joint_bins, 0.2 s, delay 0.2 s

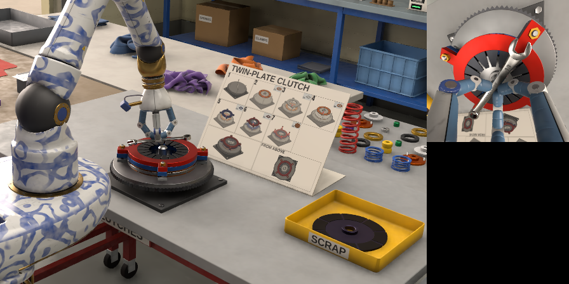R joints -10 30 6 111 -17 40 -17, 483 78 128, 3 -13 -99, 70 71 -7, 8, tips 0 -19 133, 7 5 132, -7 4 132. Torso joints 595. Base. Camera -734 -1134 822, 71 60 -37, 66 -75 6

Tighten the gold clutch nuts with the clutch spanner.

128 128 128 128 128 128 128 0 128 128 128 128 128 128 128 128 128 128 128 128 128
